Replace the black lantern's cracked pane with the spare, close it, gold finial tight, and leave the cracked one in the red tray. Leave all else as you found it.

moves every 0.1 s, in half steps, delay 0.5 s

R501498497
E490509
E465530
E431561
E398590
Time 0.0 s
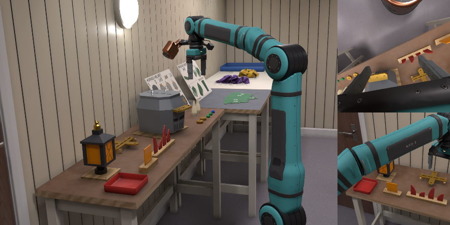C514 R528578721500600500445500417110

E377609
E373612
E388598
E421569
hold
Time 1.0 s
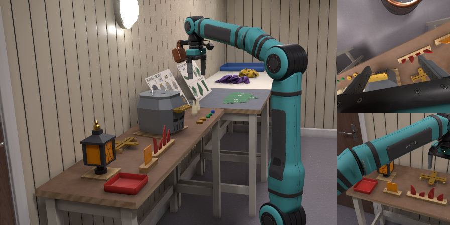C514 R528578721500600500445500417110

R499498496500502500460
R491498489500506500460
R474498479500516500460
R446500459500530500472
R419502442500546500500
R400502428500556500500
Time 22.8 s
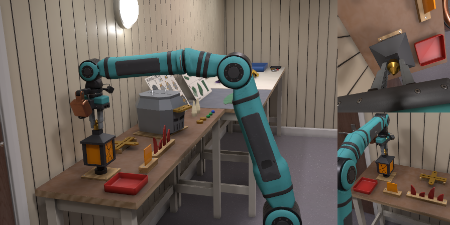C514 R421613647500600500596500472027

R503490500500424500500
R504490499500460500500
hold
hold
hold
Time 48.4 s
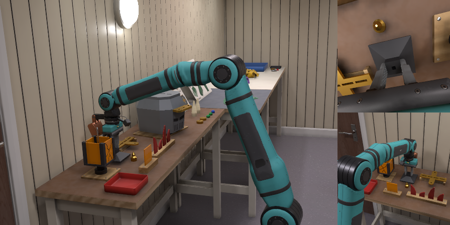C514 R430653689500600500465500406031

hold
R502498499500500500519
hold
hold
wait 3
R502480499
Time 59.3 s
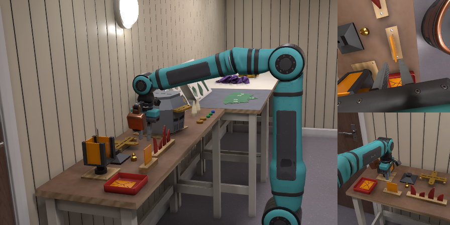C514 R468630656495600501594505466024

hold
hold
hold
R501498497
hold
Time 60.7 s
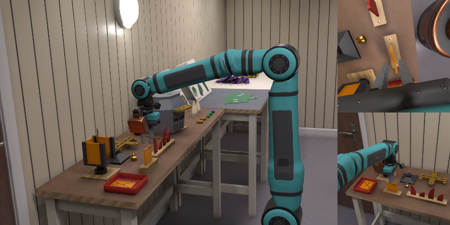C514 R469636660500600500594500465024

hold
hold
R502498499500500500476
hold
hold
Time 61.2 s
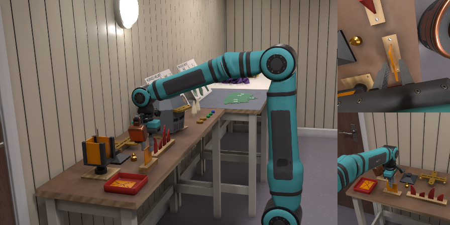C514 R469644660500600500594500465024

hold
hold
hold
R503482501
R503464501
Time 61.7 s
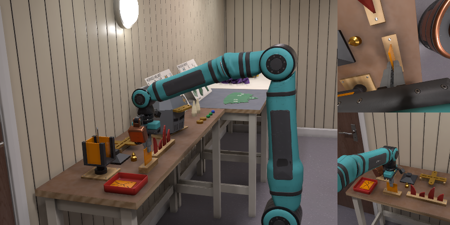C514 R469645659500600500594500465002

R502434499
R502410499
R502386499
R502372499
R497362497
R487364494
R460380483
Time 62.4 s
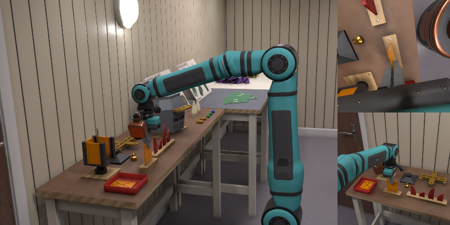C514 R469638660500600500594500465002

R431404470
R401440458
R383470450
R373490447
R373498447
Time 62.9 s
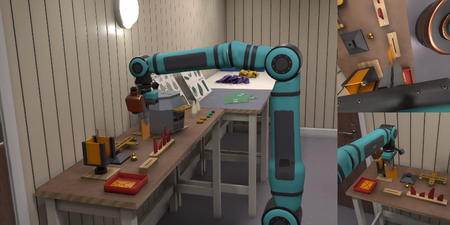C514 R468611659500600500594500465002

R388508452
R411516461
R446528475
R474532488
R495526498
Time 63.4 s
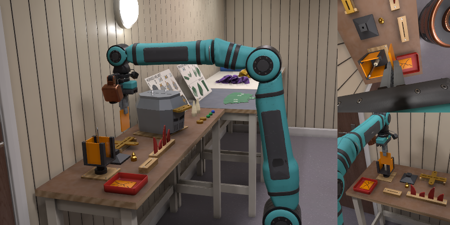C514 R446600650501600501594500465002

hold
hold
hold
hold
hold
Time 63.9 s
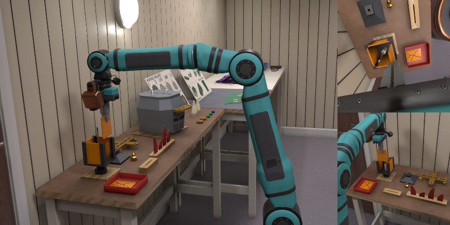C514 R431605643500600500594500465002

R503496501
hold
hold
R504502500
R504510499
R504516499
R502516499
R503510501
R503504501
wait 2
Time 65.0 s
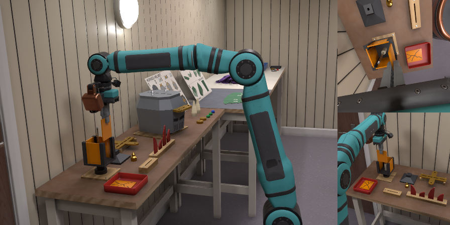C514 R431607643500600500594500465002

R503514501
R503532501
R503558501
R503572501
R504580500
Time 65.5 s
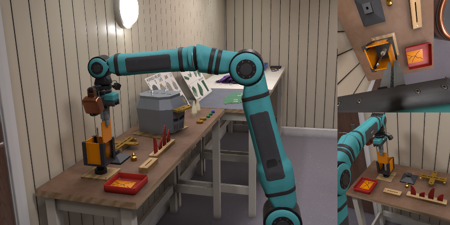C514 R431610643500600500594500465002

R504576500
R502558499
R502540499
R502520499
hold
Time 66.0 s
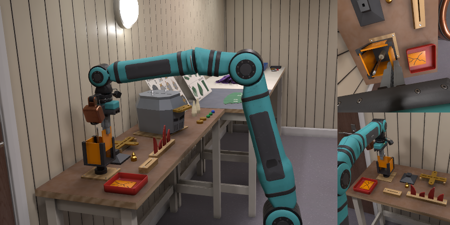C514 R430620643500600500594500465002

R503500501
hold
hold
R503500501500500500517
hold
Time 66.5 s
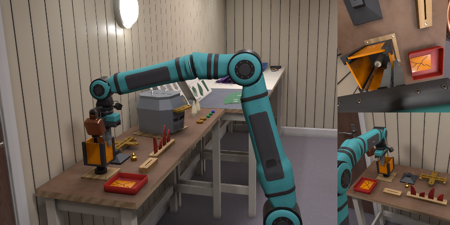C514 R431631643500600500594500465002

hold
hold
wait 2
R503480501
R503460501
R503424501
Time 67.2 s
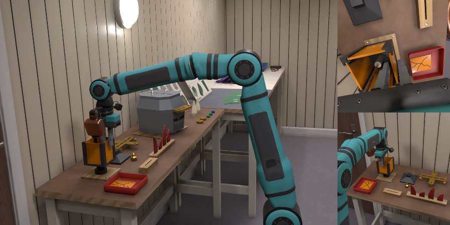C514 R430631643500600500594500465019

R503398503500502500500
R503392514500512500500
R503406535500530500500
R502438570500568500500
R502466602500602500500
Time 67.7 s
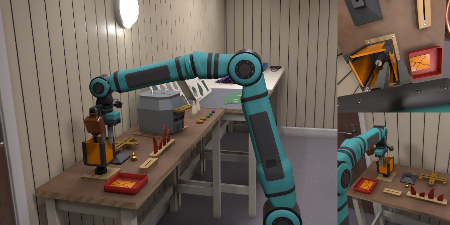C514 R431627644500600500594500465019

R503488625500626500500
R503496635500636500500
R503504635502638501500
R503512628502636501532
R504536611502618501500
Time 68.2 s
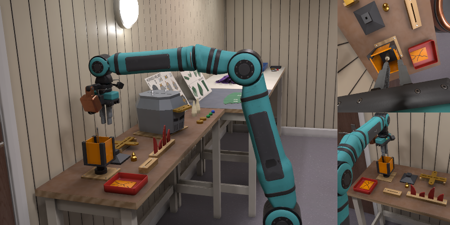C514 R431609651500600500583500444019

R502562590502592500500
R503596560502554500500
R502618532502524500500
R502630512
R503626501
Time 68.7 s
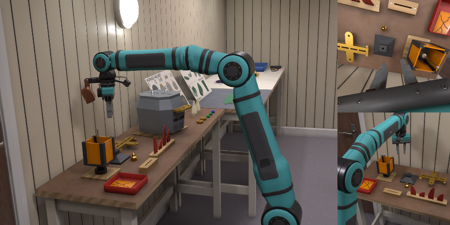C514 R431609678500600500497500400043

R502602499
R502570499
R502536499
hold
hold
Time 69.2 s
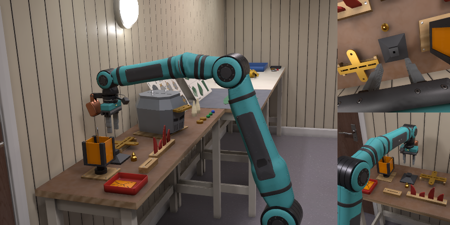C514 R431632689500600500465500406051

hold
hold
hold
R502508499
R502520499
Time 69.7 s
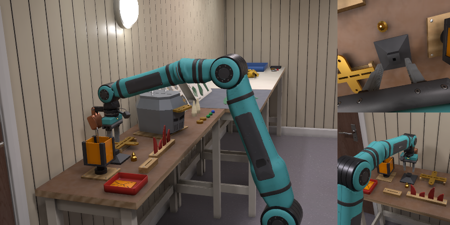C514 R431644689500600500465500406051

R502538499
R502546499
R500544500
R502534499
R502520499
hold
R502500499
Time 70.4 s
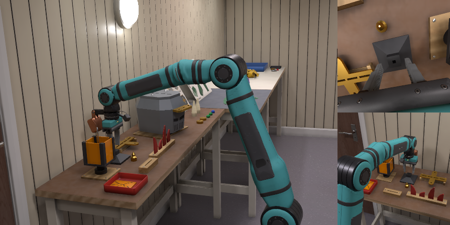C514 R431648689500600500465500406051

R502498499500502500460
R502496499500502500460
R502496499500500500460
hold
hold
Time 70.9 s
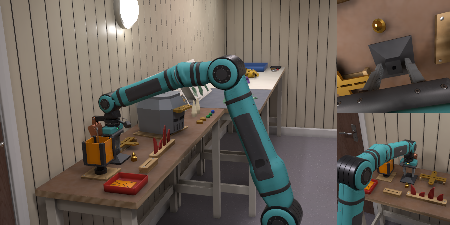C514 R431655689500600500465500406051

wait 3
R502480499
R502460499
R502422499
R500390500
R502368499
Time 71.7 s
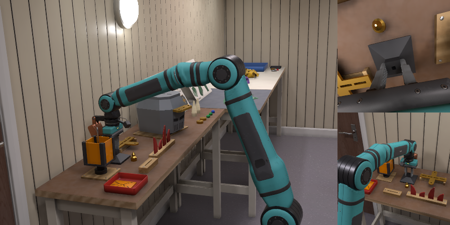C514 R431655689500600500465500406031

R502358499
R503358501
R500356500
R500358496
R499362485
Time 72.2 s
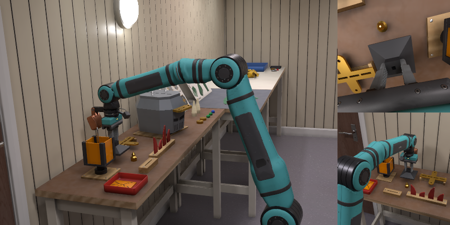C514 R431641689500600500465500406031

R492386456
R485416425
R477452391
R472478374
R471492366
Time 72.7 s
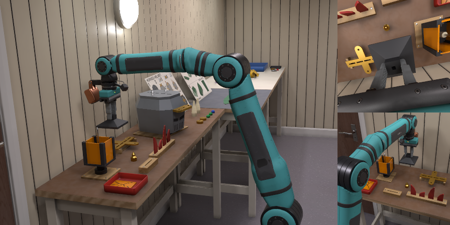C514 R430611688500600500465500406031

R471498366
R474506379
R480514401
R488528438
R496534472
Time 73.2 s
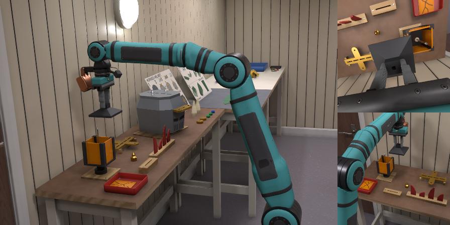C514 R426597669500600501465501406031

R502526493
hold
hold
hold
R503512501
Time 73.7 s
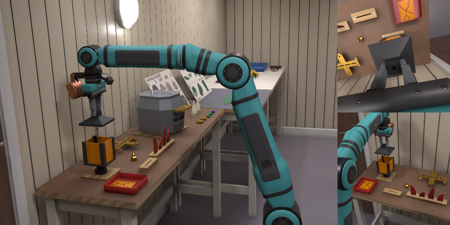C514 R421601648500600501465501406031

R503528501
R503544501
R502550499
R502548499
R504544499
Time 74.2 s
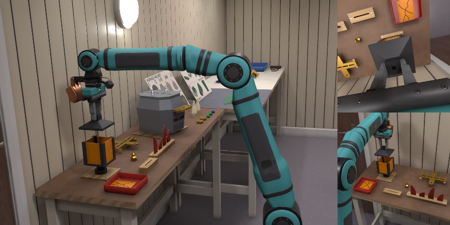C514 R421603647500600500465500406031

R504534500
R504526500
R503514501
hold
hold
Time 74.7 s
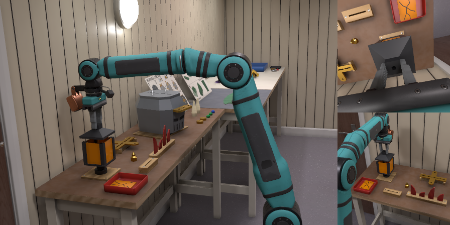C514 R421613647500600500465500406031

hold
R503500501498500501519
hold
hold
hold
hold
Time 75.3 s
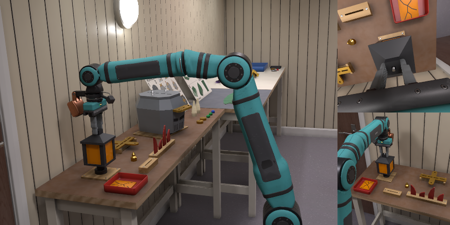C514 R421618647500600500465500406031

hold
R503482501
R503466501
R506440504
R513428512
R531440533
R551466558
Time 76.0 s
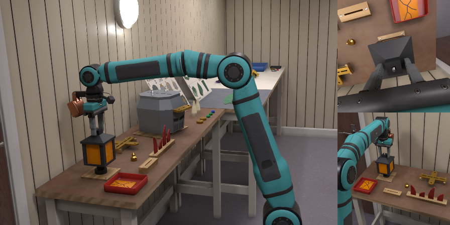C514 R421618647500600499465500406050

R570490581500502500500
R580502594
R586506598
R587510600
R584522597
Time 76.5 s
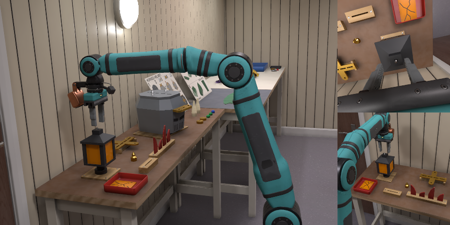C514 R422608649500600500465500406050

R580538592
R565568576
R552592557
R532614533
R516622515
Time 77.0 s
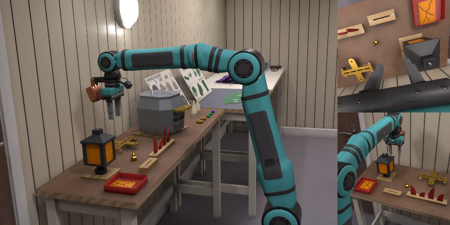C514 R439608668500600499464499407050

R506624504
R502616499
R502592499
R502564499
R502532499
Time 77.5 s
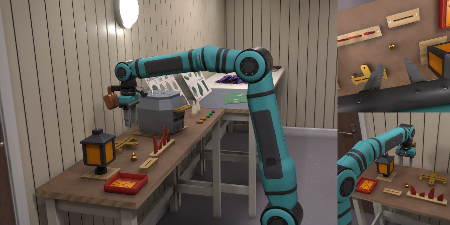C514 R452623684500600499464499407050

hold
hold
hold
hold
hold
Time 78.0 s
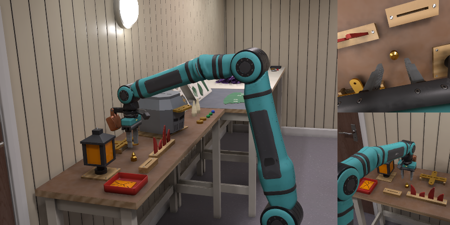C514 R452646684500600499464499407050

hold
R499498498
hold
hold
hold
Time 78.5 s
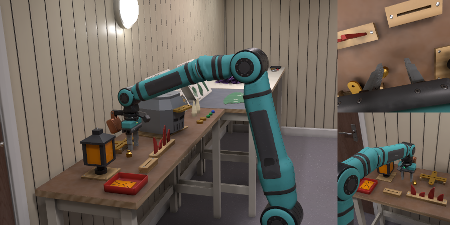C514 R452648684500600500464500407050

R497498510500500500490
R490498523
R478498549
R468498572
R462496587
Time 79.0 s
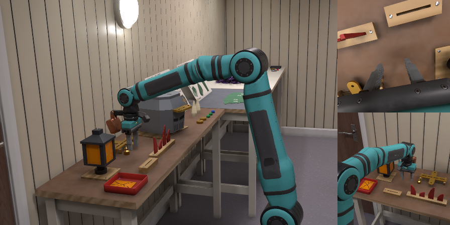C514 R452648684500600500464500407050

R461498590
R468498572
R479498551
R488498526503500501500
hold
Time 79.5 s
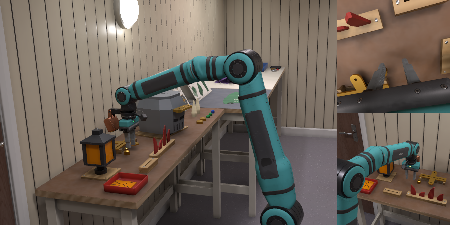C514 R448648693500600499464499407040

hold
hold
R502512499
R502528499
R502550499
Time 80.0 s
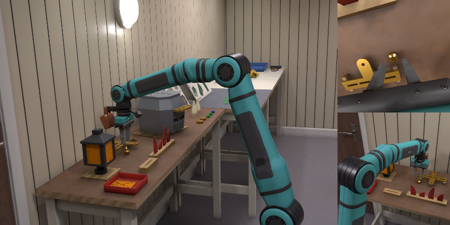C514 R442648706500600500464500407040

R500560500
R502558499
R502548499
R502528499
hold
hold
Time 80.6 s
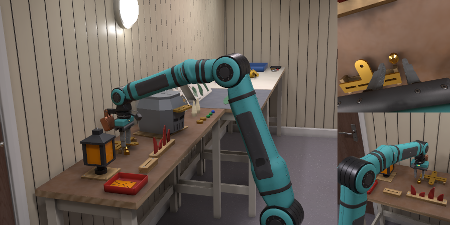C514 R442652706500600500464500407040

R502498499500500500460
hold
hold
hold
hold
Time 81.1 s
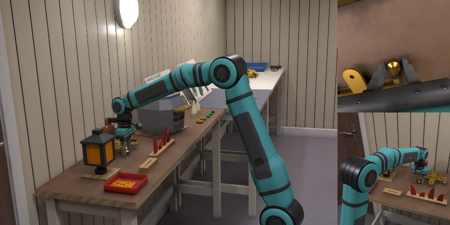C514 R442662706500600500464500407040

hold
R502480499
R502460499
R502422499
R502392499
R502368499
R501360497
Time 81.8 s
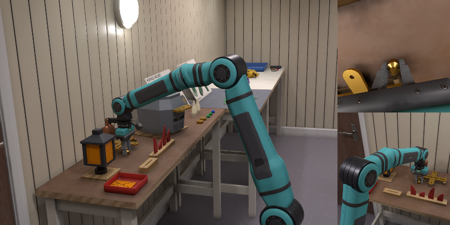C514 R442662706500600500464500407026

R499360498
R499360496
R496360484
R492368469500492500500
R486394452500454500500
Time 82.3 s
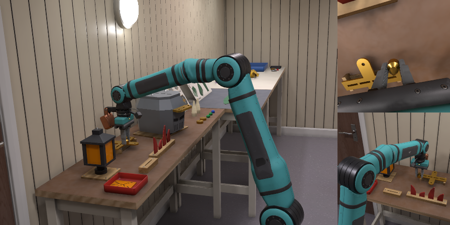C514 R442646706500600500464500407026

R480426439500410500500
R473456425499374498500
R470472413500362500500
R468482402498358500500
R466488397498356499500
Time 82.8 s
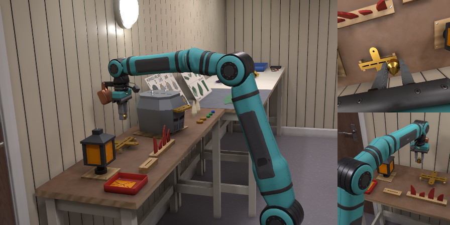C514 R441616704500600500465500406026

R465492395498356499500
R464494394500356500500
R464494394498356501500
R464494395498356501500
R464494395498356500500
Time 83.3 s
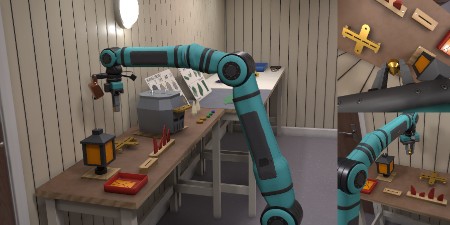C514 R435606688500600501547501412026

R466494398498360500500
R472500412500378500500
R479510431500404500500
R487524459500442500500
R495530482
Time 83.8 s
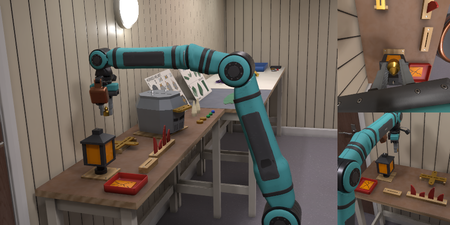C514 R427605665500600500600500500026

R502524496
hold
hold
hold
hold
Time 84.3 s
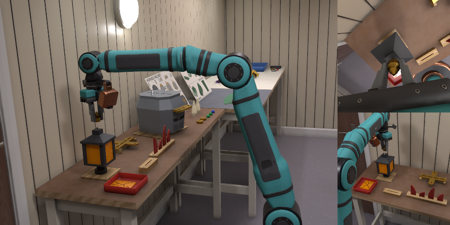C514 R421606648500600500567500574026

hold
hold
R503496503
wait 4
R503504500
R504512499
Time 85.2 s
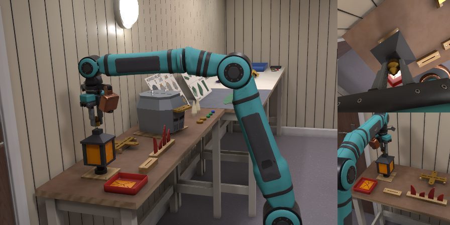C514 R421610647500600500565500576026

R504518499
R503516500
R503510500
hold
R503502500
hold
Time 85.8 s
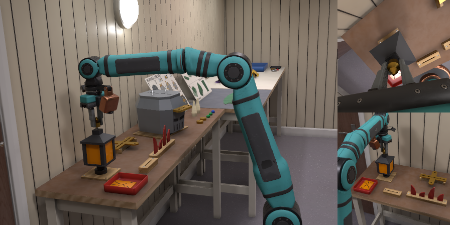C514 R421611647500600500565500576026

hold
R503502500500520500500
R503502500500544500500
R503502500500582500500
R503502500500610500500
R503502500500630500500
R504502502500638500500
R504502501500640500500
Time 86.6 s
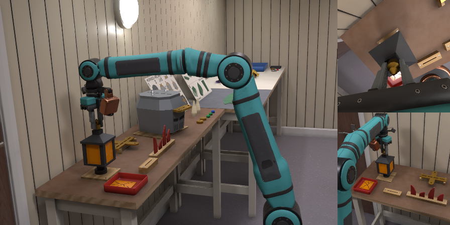C514 R421613647500600500566500575026

R504502500500640500500
R504502501500640500500
R504502501500640500500
R503502501500640500500
R503502500500638500500
